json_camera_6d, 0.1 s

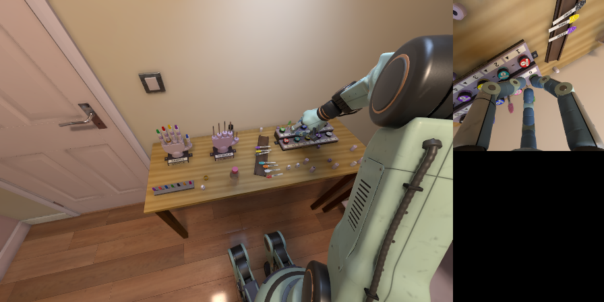R 322 -93 714, -26 29 92, -65 -76 6, 12, tips 0 -14 146, 12 7 147, -12 7 147. Base. Camera 1301, 0 -63 -77
{"arm": {"position": [0.322, -0.093, 0.714], "rotation": [-0.713, 0.587, -0.383, -0.652, -0.756, 0.057], "gripper": 0.012, "thumb": [0.000, -0.014, 0.146], "index": [0.012, 0.007, 0.147], "middle": [-0.012, 0.007, 0.147]}, "base": [0.000, 0.000, 0.000]}

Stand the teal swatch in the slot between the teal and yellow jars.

{"arm": {"position": [0.288, -0.076, 0.705], "rotation": [-0.578, 0.676, -0.457, -0.796, -0.591, 0.131], "gripper": 0.012, "thumb": [0.000, -0.014, 0.146], "index": [0.012, 0.007, 0.147], "middle": [-0.012, 0.007, 0.147]}, "base": [0.000, 0.000, 0.000]}
